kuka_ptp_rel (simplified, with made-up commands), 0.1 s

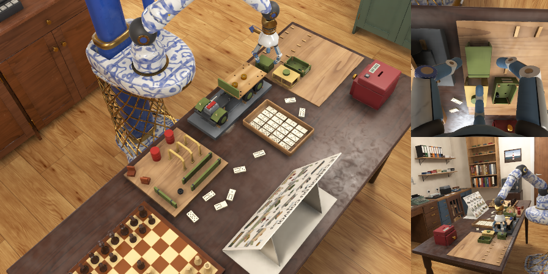R joints -47 46 6 90 -7 43 -4, 388 400 74, 1 -1 -100, 51 86 0, 71, tips 0 -44 146, 38 22 147, -38 22 147. Torso joints 530. Base. Camera 1156 -804 1398, -42 42 -80, 76 65 -6

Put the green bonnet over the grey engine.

PTP_REL {A1 0.17, A2 0.66, A3 0.14, A4 0.14, A5 0.08, A6 -0.81, A7 -0.12}
GRIP(71.8)
